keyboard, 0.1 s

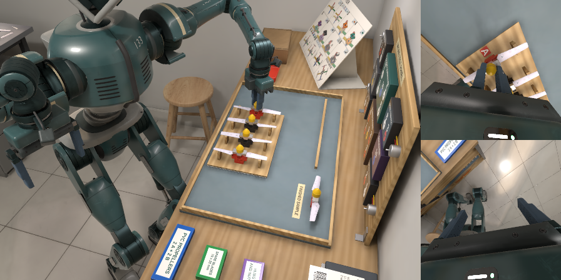R -342 530 554, 0 100 0, -66 0 -75, 110. L 142 739 1061, 0 100 1, 43 1 -90, 21. Base. Camera 1589, -2 65 76, 100 3 0

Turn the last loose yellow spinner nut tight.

L> e6 x21
